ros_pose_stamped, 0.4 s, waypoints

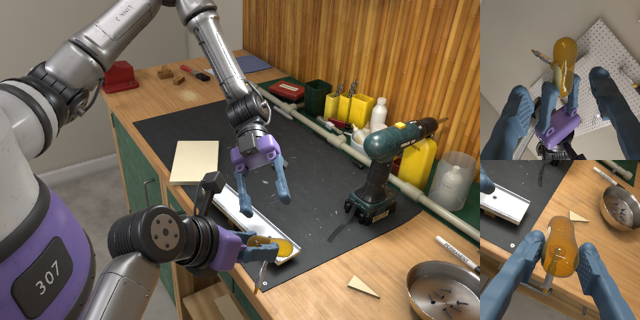R 475 109 1042, 51 65 -56, 84 -51 17, 31. L 463 216 1043, 36 -86 -35, 87 18 45, 55. Camera 571 -353 1513, -22 81 -55, 97 26 0
right_pose: {position: {x: 0.4754, y: 0.1087, z: 1.0421}, orientation: {x: -0.751, y: -0.468, z: -0.439, w: 0.159}}
right_gripper: {position: 0.0305}
left_pose: {position: {x: 0.4628, y: 0.2165, z: 1.0431}, orientation: {x: 0.610, y: 0.550, z: -0.188, w: 0.538}}
left_gripper: {position: 0.0555}

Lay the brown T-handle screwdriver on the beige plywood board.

right_pose: {position: {x: 0.4706, y: 0.1078, z: 1.0429}, orientation: {x: -0.759, y: -0.441, z: -0.437, w: 0.195}}
right_gripper: {position: 0.0206}
left_pose: {position: {x: 0.4561, y: 0.2198, z: 1.0411}, orientation: {x: 0.441, y: 0.680, z: -0.311, w: 0.497}}
